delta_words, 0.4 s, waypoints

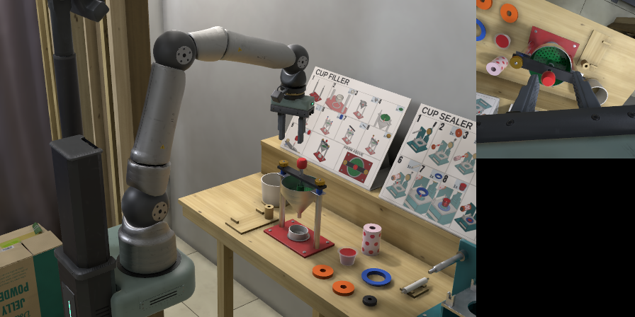R 149 730 1775, 0 100 0, -88 0 47, 45. Camera 1075, 0 41 91, 100 0 0

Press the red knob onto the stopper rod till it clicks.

done
